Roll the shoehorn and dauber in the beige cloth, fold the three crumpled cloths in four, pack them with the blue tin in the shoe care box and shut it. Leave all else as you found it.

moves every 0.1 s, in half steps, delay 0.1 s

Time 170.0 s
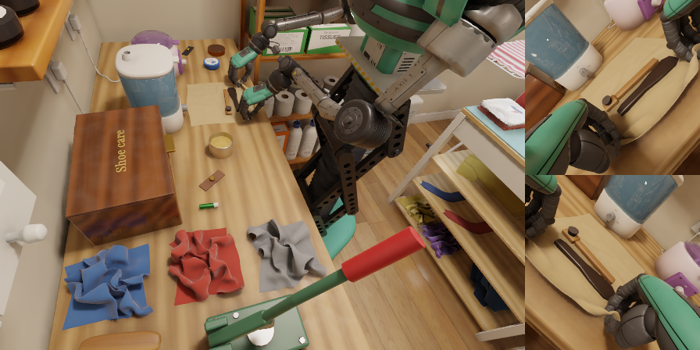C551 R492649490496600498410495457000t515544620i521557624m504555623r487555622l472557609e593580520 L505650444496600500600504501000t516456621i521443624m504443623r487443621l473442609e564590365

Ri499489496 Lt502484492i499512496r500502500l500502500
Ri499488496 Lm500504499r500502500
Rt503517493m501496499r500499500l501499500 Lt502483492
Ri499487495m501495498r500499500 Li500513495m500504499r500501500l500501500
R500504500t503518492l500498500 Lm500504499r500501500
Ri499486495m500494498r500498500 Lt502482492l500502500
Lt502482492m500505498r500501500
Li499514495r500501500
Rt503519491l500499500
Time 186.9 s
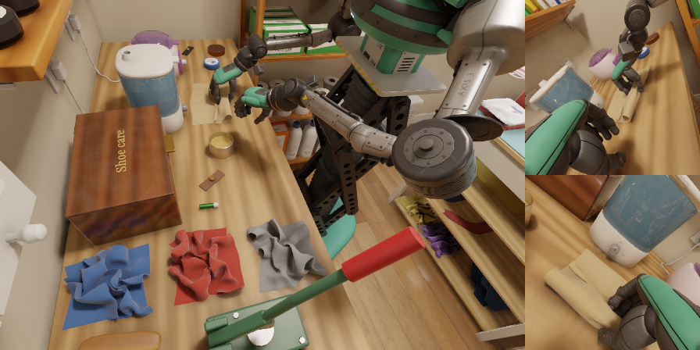C551 R477648459491600498404491473018t515524626i521559626m504554627r488560621l472553610e582594500 L505628413482597516572524435024t515473625i521433626m504433625r487433622l473431609e568564316

Rt500514497i499494499m500495497
Rt501520496i499492498m501494496r500499500
Rt501521495i499490497m501492496l500499500
Rt501519495i500491497
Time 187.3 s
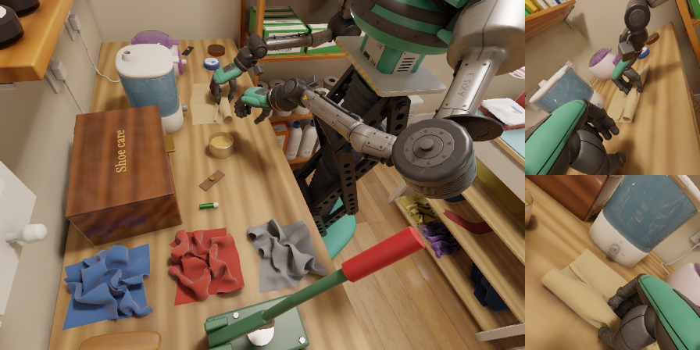C551 R477648459491600498404491473015t516526625i521558626m504555627r488560621l472551609e582594500 L505628413482597516572524435024t515473625i521433626m504433625r487433622l473431609e568564316

Rt500515497i500493498m500492497
Rt500513497i500494498m500493497
R500498500501500490500
R502494502506498479500m501493497l500499500
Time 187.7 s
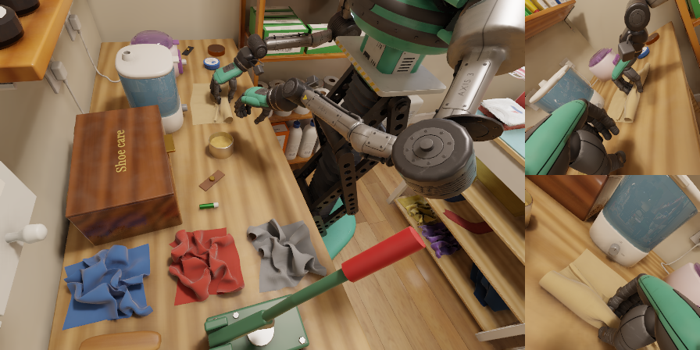C551 R477648459492600498404491473015t516526626i521558626m503555627r488559621l472550609e581594500 L505628413482597516572524435024t515473625i521433626m504433625r487433622l473431609e568564316

R502490502509496471500
R502488502509498467500t500514497
R502490500509500467500t500516496i500493498m501492497
R504490500511500467500t500514497i500494498
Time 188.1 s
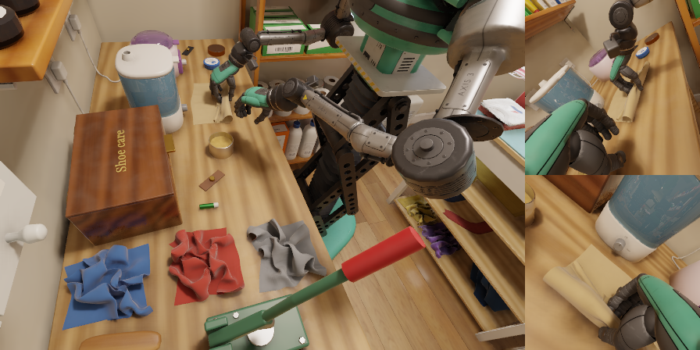C551 R479646460512599503405512471015t515526626i521558626m504555627r488559621l472549609e572594499 L505628413482597516572524435024t515473625i521433626m504433625r487433622l473431609e568564316

R504492502511500467500m500492497
R502494502509500467500t500515496m500492496
R502496500509500467500i499493498
R504498500511500469500t500514497i499494499
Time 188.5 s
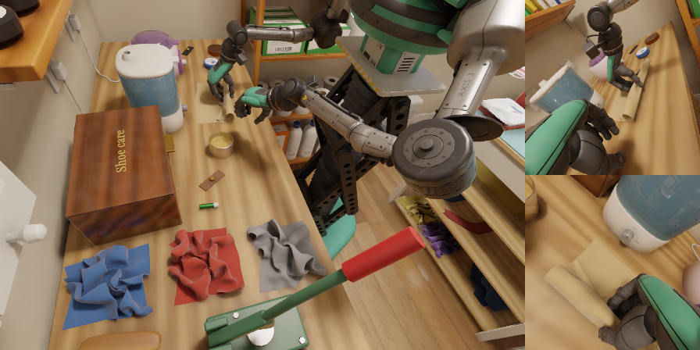C551 R480645460534594510410535473015t515526626i522558626m503555628r488559621l472549609e561594496 L505628413482597516572524435024t515473625i521433626m504433625r487433622l473431609e568564316

R504498500511500469500i499494498
R504500502509500469500
R504500502509500467500t501515497i500493498
R504502502511500467500t500514497i500494498
